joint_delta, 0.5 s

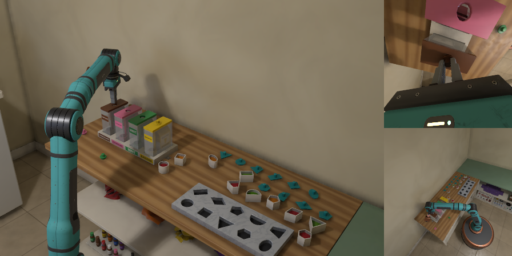R joints -51 13 75 0 92 -90, 520 561 196, 0 0 -100, -63 -77 0, 14. Base. Camera -104 -1220 1103, 45 74 -50, 86 -51 2

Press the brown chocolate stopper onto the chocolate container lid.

R500498529500473500494 B500500500
